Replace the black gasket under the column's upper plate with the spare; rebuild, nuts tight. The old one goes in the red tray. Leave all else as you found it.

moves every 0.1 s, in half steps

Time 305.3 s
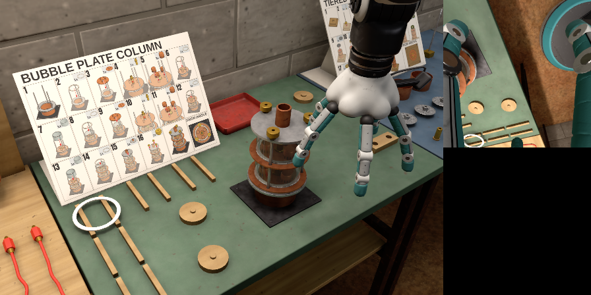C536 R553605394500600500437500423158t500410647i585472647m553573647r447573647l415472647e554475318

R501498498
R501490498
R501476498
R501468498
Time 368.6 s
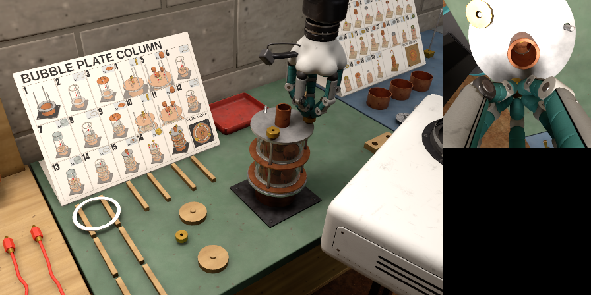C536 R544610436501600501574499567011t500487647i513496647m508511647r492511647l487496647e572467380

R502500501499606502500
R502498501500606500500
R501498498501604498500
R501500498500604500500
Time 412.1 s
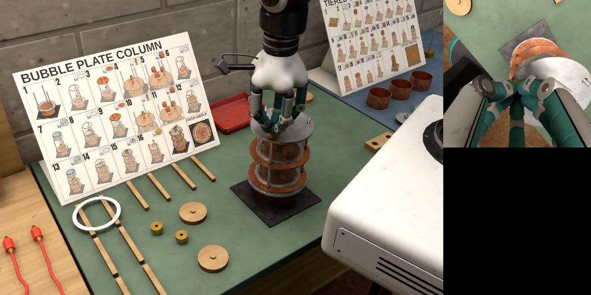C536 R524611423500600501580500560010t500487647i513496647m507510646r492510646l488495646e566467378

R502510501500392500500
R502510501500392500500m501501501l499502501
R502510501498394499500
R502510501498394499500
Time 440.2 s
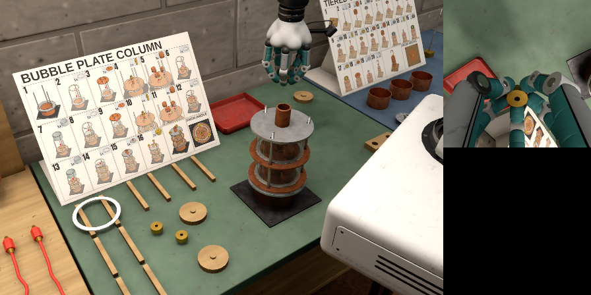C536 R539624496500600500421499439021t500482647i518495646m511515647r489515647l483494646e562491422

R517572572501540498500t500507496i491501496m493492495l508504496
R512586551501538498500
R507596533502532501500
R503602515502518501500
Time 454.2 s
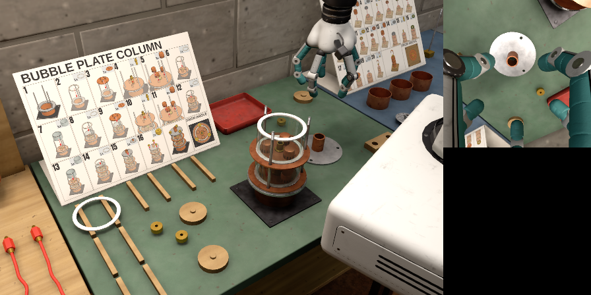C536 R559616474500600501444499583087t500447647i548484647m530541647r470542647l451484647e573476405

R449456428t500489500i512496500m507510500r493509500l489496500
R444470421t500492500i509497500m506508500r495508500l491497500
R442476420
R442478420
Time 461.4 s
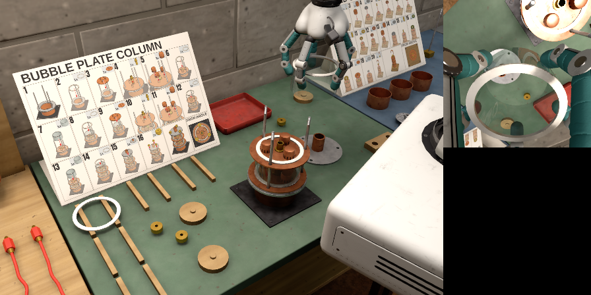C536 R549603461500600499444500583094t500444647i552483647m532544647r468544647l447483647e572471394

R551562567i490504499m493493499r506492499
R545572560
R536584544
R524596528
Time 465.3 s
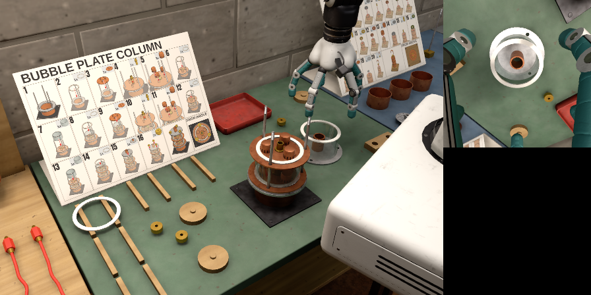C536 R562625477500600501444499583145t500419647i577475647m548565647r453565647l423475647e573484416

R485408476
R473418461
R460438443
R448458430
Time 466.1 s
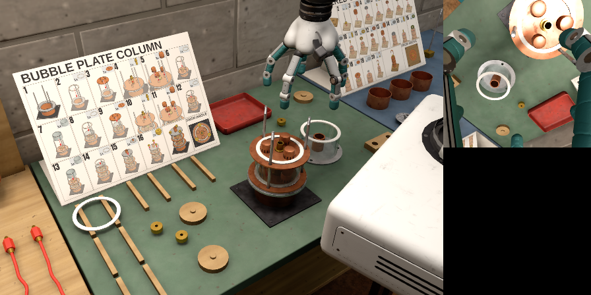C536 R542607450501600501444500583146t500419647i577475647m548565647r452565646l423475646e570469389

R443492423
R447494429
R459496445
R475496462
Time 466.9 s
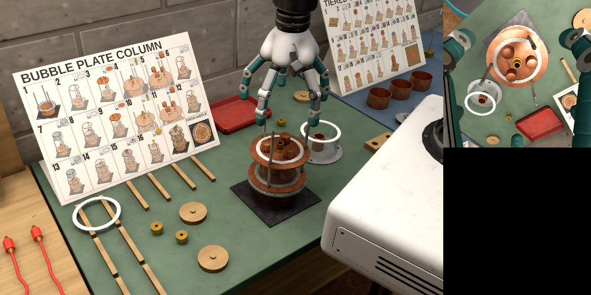C536 R530605435500600500444500583146t500419647i577475647m548565647r452565646l423475646e570467379

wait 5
R504500502
hold
hold
hold
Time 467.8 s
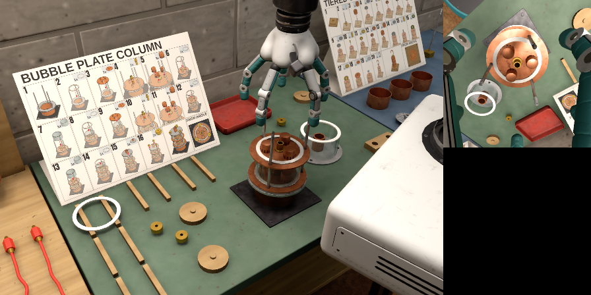C536 R530606435500600500444500583146t500419647i577475647m548565647r452565646l423475646e569467380

R503518499
R503538499
R503556499
R503566499
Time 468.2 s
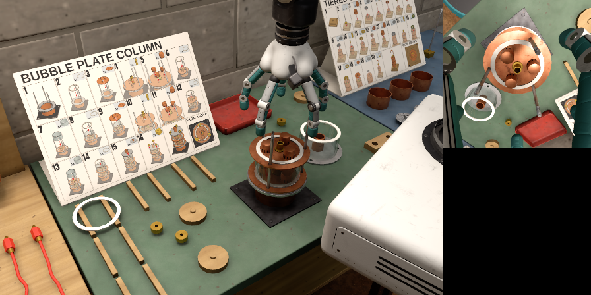C536 R530613435500600500444500583146t500419647i577475647m548565647r452565646l423475646e565469385

R503570499
R500568500
R500564500
R503556499
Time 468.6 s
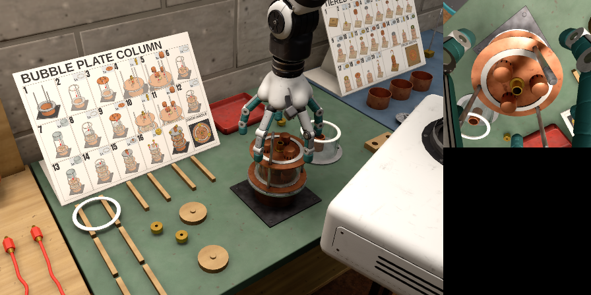C536 R530629435500600500444500583146t500419647i577475647m548565647r452565646l423475646e557476397

R503542499
R503528499
R504512497
R503502499
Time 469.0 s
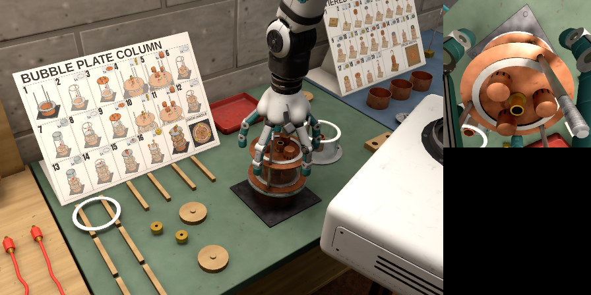C536 R530635435500600500444500583146t500419647i577475647m548565647r452565646l423475646e554479402

hold
Ri500500499
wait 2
Rt500505500i497500500m499498500r502497500l504501500
Ri494502500m498497499r503496500l505502500
Rr503496500l505502500
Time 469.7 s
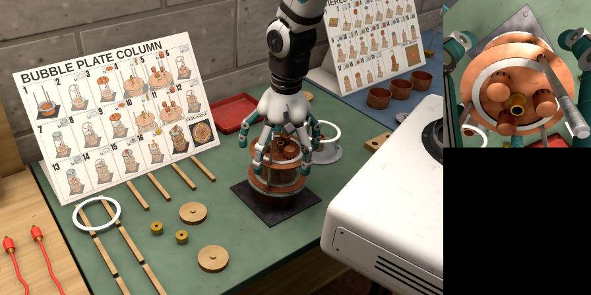C536 R530635435500600500444500583142t500422647i576475646m547564647r453564646l425475647e554479402

Rt500502500i494502500m498497500r503496500l505502500
Ri494502500m497496500r503496500l505502500
Rt500502499i494502500m497496500r503496500l505502500
Rt500502500i494502500m497496500r503495500l505502500
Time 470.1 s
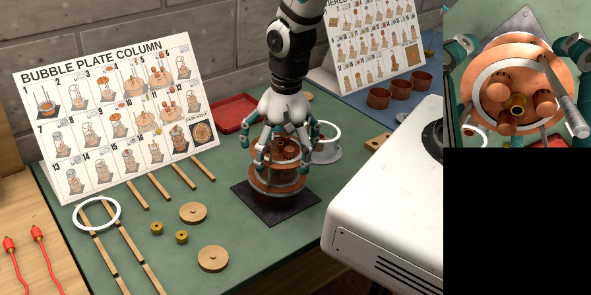C536 R530635435500600500444500583130t500426646i567478646m543559646r458558646l432478646e554479402

Rt500503500i499500500m497496500r503495500l505501500
Rt500504500m497496500r504495500l501500500
Rt500504500m497496500r501500500
Rt500504500m499500500
Rt500501501i494502501m497497501r503496501l505502501
Rt500505501i489503501m494492501r507490501l511504501
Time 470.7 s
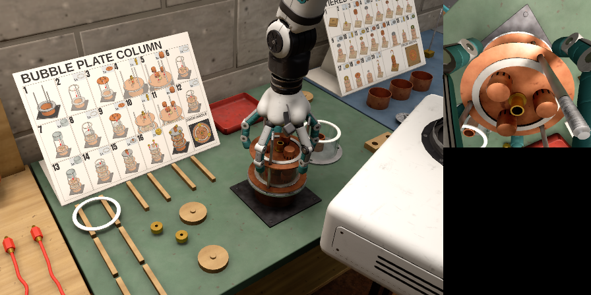C536 R530636435500600500444500583124t500429647i567479646m541557647r459556646l434479647e554479402

Rm494491501
Rl509503500
Ri491503501
Ri491504501
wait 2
R503490499
R503480499
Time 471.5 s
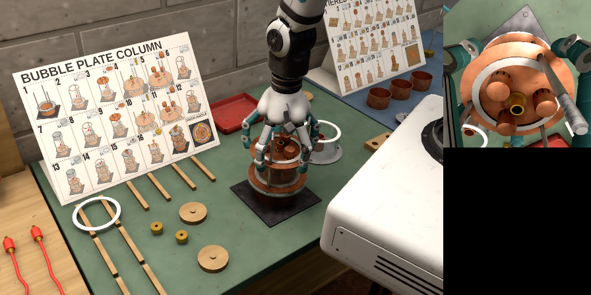C536 R530635435500600500444500583122t500430647i566479647m541555647r460555647l435479647e554479402

R503464499
R501452498
R501442498
R503440499
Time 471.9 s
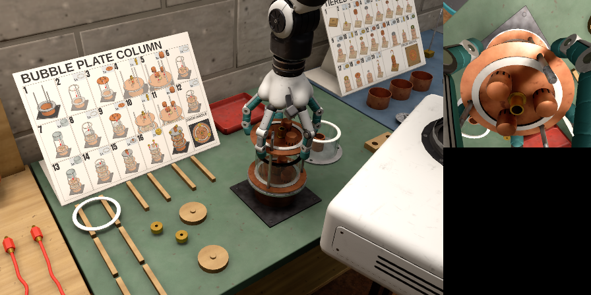C536 R530625435500600500444500583122t500430647i566479647m541555647r460555647l435479647e559474395

R503440499
R503440499
R501436498
R502430501
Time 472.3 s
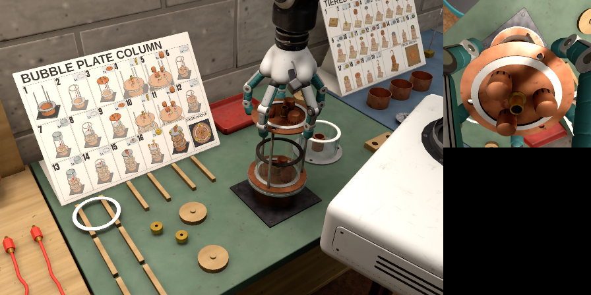C536 R530612435500600500444500583122t500430647i566479647m541555647r460555647l435479647e566469385

R507418508
R515414519
R534438543
R552474568
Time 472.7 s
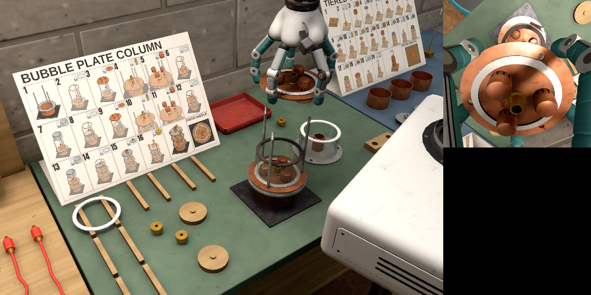C536 R535597441500600500444500583122t500430647i566479647m541555647r460555647l435479647e573466376

R560510579
R559534581
R560544579
R559546576
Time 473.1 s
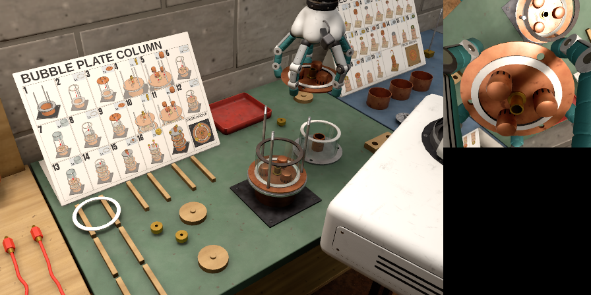C536 R548605459500600499444500583122t500430647i566479647m541555647r460555647l435479647e572469389

R558548575
R557554573
R550566564
R539580550
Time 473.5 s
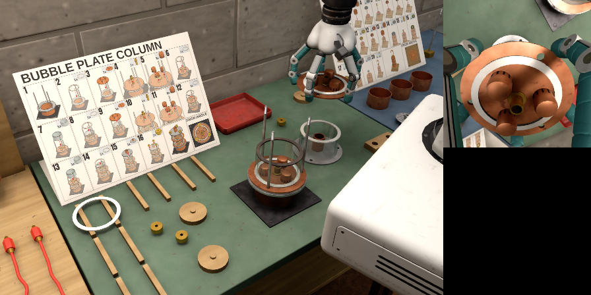C536 R560619474500600499444500583122t500430647i566479647m541555647r460555647l435479647e573477407

R526592532i490503500r504492500
R516598517
R506594505
R500586500
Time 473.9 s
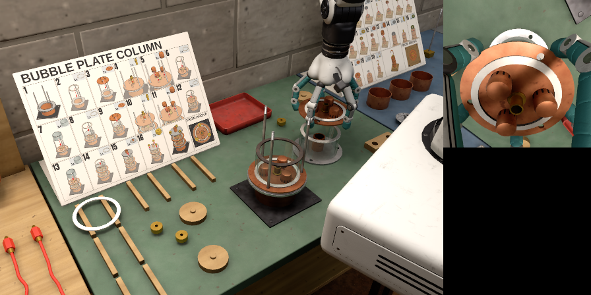C536 R563640478500600499444500583122t500430647i566479647m540555647r459554647l435478646e572490423

R499570497
R500552496
R502532496
R502518496
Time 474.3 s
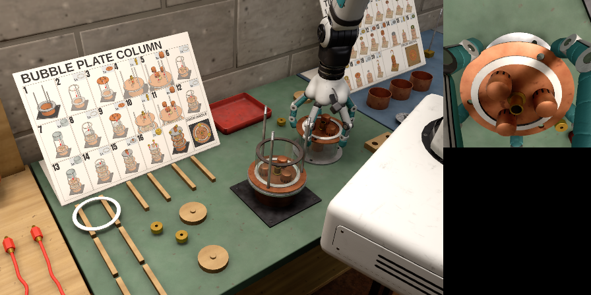C536 R563651478500600500444500583122t500430647i566479647m540555647r459554647l435478646e571498430

hold
R499498497
Ri491502500m496493500r506493500l509504501
hold
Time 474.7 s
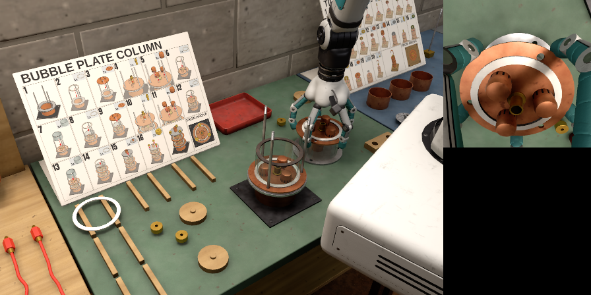C536 R562652478500600500444500583122t500430647i566478646m540555647r460554647l435478647e570499431

hold
R501498498t500503500i495502500m498497500r503496500l504502500
Rt500501500i500501500m499500500r499500500l500500499
R501496498t500499500m500501500l499500500
Ri501500500r499500500l499500500
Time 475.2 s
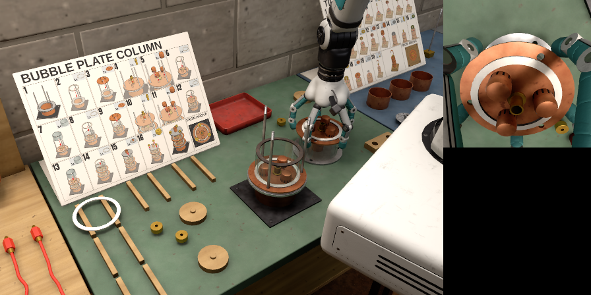C536 R562652478500600500444500583123t500429647i567478646m541556647r459555646l434478646e570499431

Rt500499500m500501500r499500500l499500500
Rt500499500i501499500m501501500r499501500l499500500
Rt500495500i505498500m503504500r497504500l495498500
R501494498i506498500m504505500r496507500l495498500
R501482498t500497500i504499500m503504500r497505500
R499462497i501500500m501502500r499502500l498500500
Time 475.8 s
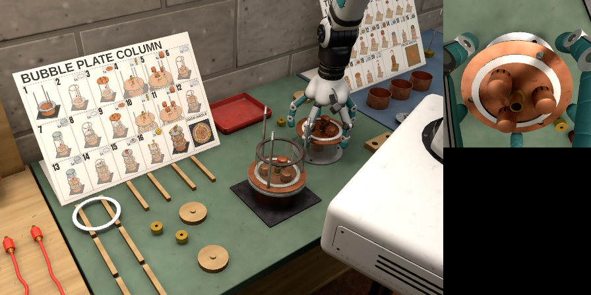C536 R562650478500600500444500583136t500424647i573476646m545561647r455561647l428476646e571498430

R500434496
R502412496
R501398498
R497394494
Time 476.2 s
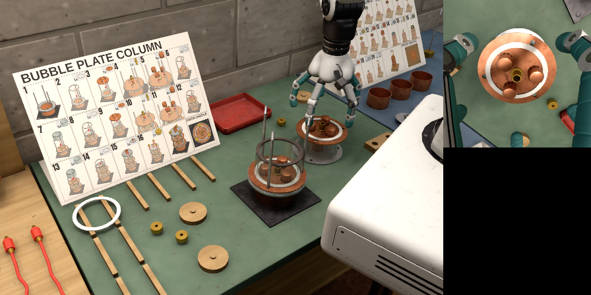C536 R562635478500600500444500583136t500424647i573476646m545561647r455561647l427477646e572487419

R487398482
R477406466
R461426446
R449446428
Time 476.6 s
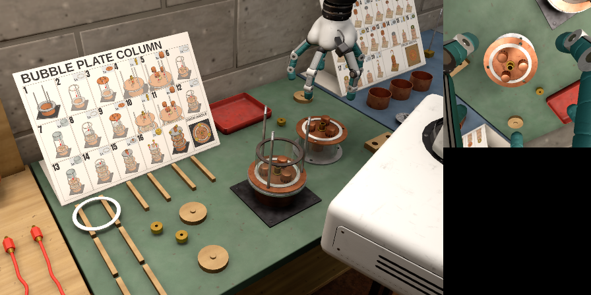C536 R557612471500600501444499583136t500424647i573476646m545562647r455561647l427477646e573475403

R442464420
R440476417
R439482414
R438484416
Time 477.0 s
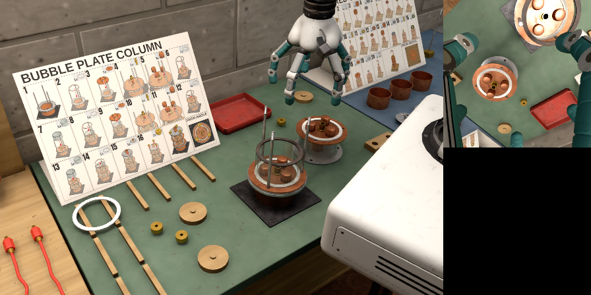C536 R544606453500600501444500583136t500424647i573476646m545562647r455561647l427477646e571469389

R439484418
R445486424
R460498443
R476510465
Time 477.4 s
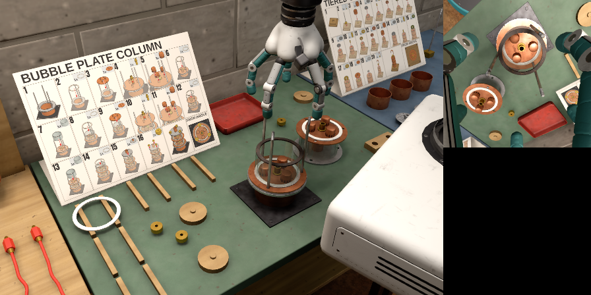C536 R532604437501600501444500583136t500424647i573476646m545562647r455561647l427477646e570467379

R490510485
R497504496
hold
hold
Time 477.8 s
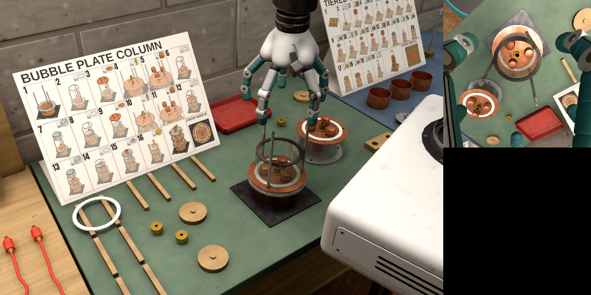C536 R530606435500600500444500583136t500424647i573476646m545562647r455561647l427477646e569467380

R503516499t500503500i498501500m499499500r501499500l502500500
R503536499t500506500i494502500m497496500r503496500l505502500
R503552499t500509500i491503500m495493500r505493500l509503500
R502562501t500510500i490503500m494492500r507492500l510503500
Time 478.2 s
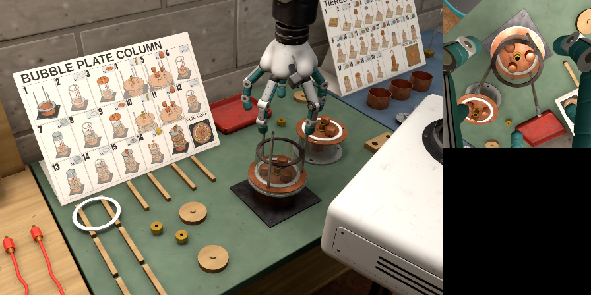C536 R530613435500600500444500583127t500429647i568478646m542558647r457558647l432478646e566469385

R502566501i494502500m497496500r503496500l505501500
R503564499t500504500i495502500m497496500r503496500l505501500
R503560499t500494500i496501500r502497500l504501500
R501552498t500499500i490503500m494492500r506492500l510503500
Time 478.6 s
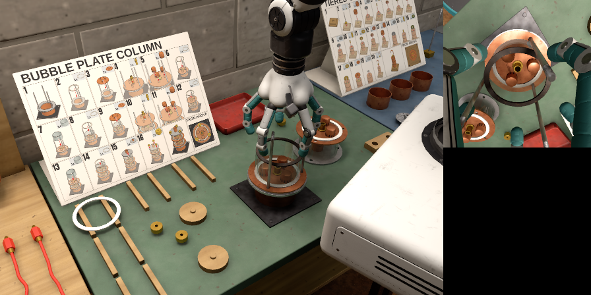C536 R530627435500600500444500583114t500435647i560480646m538552647r462552647l439480646e558475396

R501538498t500498499i499500500m499499500r501499500l501501500
R503524499t500504499l499500500
R503512499t500503500i504499500m502502500
Rt500503500
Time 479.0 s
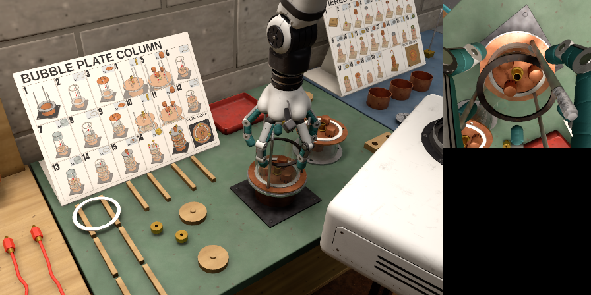C536 R530633435500600500444500583110t500435646i559481646m537551647r463550647l441481646e555478400

hold
Ri501500500
Rl499500500
hold
Rt500502500i498500500m499499500r501499500l502500500
Rt500505500i495501500m497496500r503496500l505501500
Rt500505500
Rt500505500i495502500m497496500r503496500l505502500
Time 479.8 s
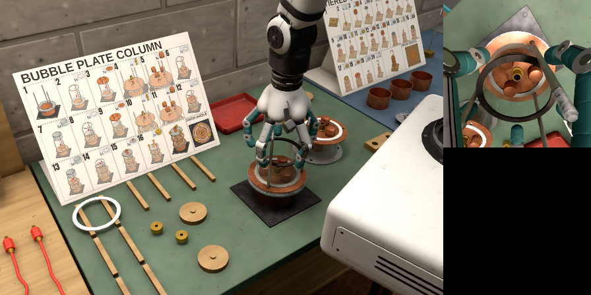C536 R530634435500600500444500583105t500440646i557481646m536549647r464549647l443481646e555478400

Rt500505500i495502500m497496500r503496500l505502500
Rt500505500i495502500m497496500r503496500l505502500
Rt500505500i495501500m497496500r503496500l505501500
Rt500501500i495501500m497496500r503496500l505501500
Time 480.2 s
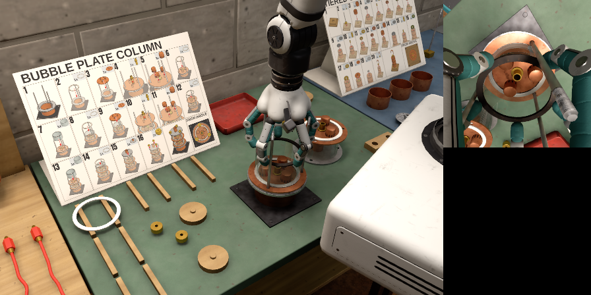C536 R530633435500600500444500583093t500446647i551484646m532544647r468544647l448483646e555478400

Rt500499500i495501500m500500499r500501500l500499500
Rt500503500i496501500m497497500r503497500l504501500
Rt500507499i493502499m495493499r505493499l508503499
Ri493502499
Rt500507499i492503499m495493499r505492499l509503499
Rt500505500i492502499m496494499r504494499l508502499
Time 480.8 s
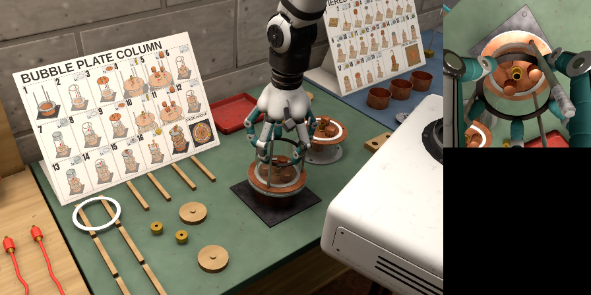C536 R530633435500600500444500583083t500451646i547485646m529540646r471540646l452485646e555478400

hold
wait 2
R504494497
R504484497
R503466499
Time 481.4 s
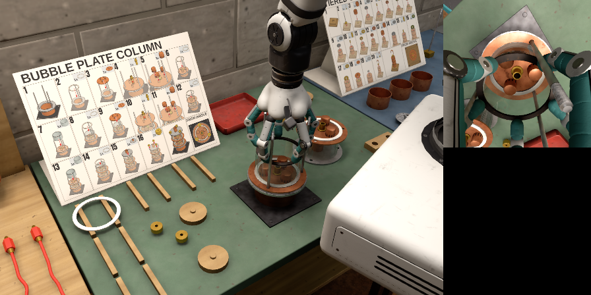C536 R530632435500600500444500583082t500452646i547484646m529540646r471540646l452484646e556477399

R503452499
R503446499
R502444501
R502444501
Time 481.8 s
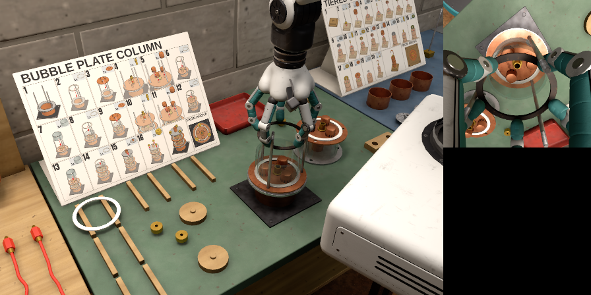C536 R530622435500600500444500583082t500452646i547484646m529540646r471540646l452484646e562472391

R503446499
R502444501
R499438506
R494432524
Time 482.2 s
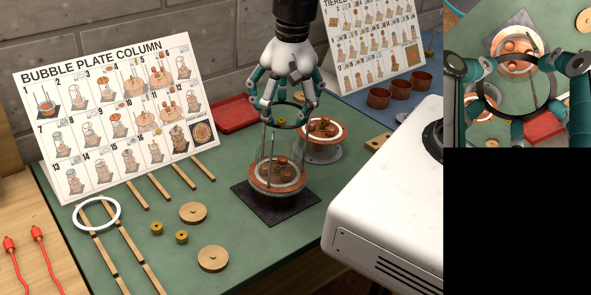C536 R530608435500600500444500583082t500452646i547484646m529540646r471540646l452484646e568468381

R489434546
R483466572
R478508590
R476534598
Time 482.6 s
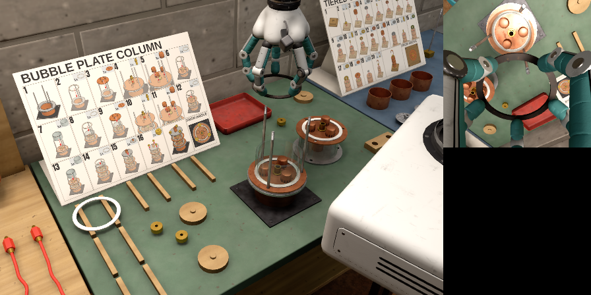C536 R527600447500600500444500583082t500452646i547484646m529539646r471540646l452484646e566469387

R477542596
R479544593
R478544590502502501500
R478542590
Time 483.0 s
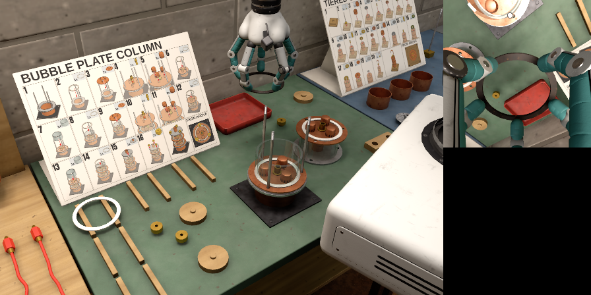C536 R521610470500600499444501583082t500452646i547484646m529539646r471540646l452484646e558480405

R477542592
R477544592
R477544592
R477542592
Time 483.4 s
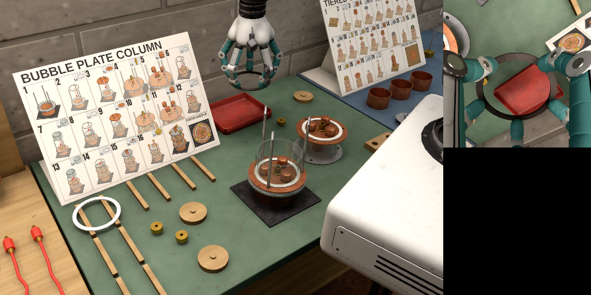C536 R516619488500600499445501583082t500452646i547484646m529539646r471540646l452484646e552494420

R478542590
R476546589
R478550585
R481560576
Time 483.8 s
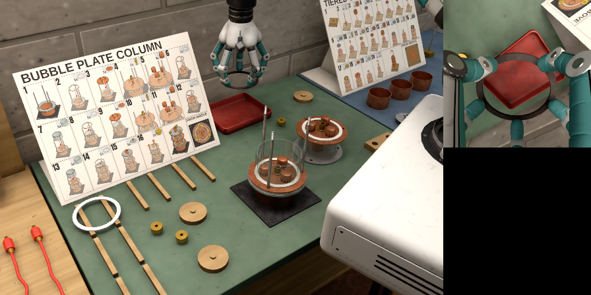C536 R510631511500600499445501583082t500452646i547484646m529539646r471540646l452484646e548514433

R485566562
R490558536
R495544513
R499522502
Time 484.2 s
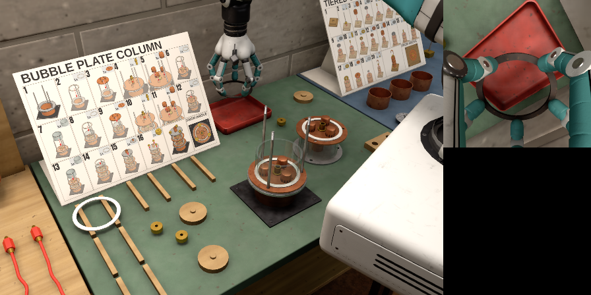C536 R508643520500600499445501583082t500452646i547484646m529539646r471540646l452484646e546531439

hold
hold
hold
hold
R499498497
